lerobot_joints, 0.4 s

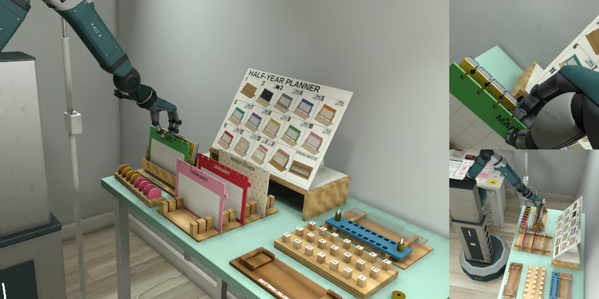R joints 90 27 118 -10 -2, 72 -565 168, -2 -15 -99, 2 -99 15, 13, tips 15 33 124, 21 61 125, 4 61 125. Torso joints 674. Base. Camera -1036 170 603, 70 -62 -34, -65 -76 5
{"j1.pos": 90.2, "j2.pos": 26.7, "j3.pos": 117.8, "j4.pos": -9.8, "j5.pos": -1.7, "grip.pos": 14, "thumb_x.pos": 15.1, "thumb_y.pos": 32.6, "thumb_z.pos": 124.2, "index_x.pos": 21.1, "index_y.pos": 61.0, "index_z.pos": 125.3, "middle_x.pos": 4.5, "middle_y.pos": 60.8, "middle_z.pos": 125.4, "t1.pos": 673.9, "forward.pos": 0.0, "left.pos": 0.0, "turn_left.pos": 0.0}

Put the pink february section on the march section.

{"j1.pos": 90.6, "j2.pos": 19.1, "j3.pos": 122.0, "j4.pos": -5.2, "j5.pos": -1.3, "grip.pos": 8, "thumb_x.pos": 15.0, "thumb_y.pos": 34.9, "thumb_z.pos": 124.2, "index_x.pos": 20.9, "index_y.pos": 58.9, "index_z.pos": 125.3, "middle_x.pos": 4.4, "middle_y.pos": 58.9, "middle_z.pos": 125.4, "t1.pos": 674.0, "forward.pos": 0.0, "left.pos": 0.0, "turn_left.pos": 0.0}
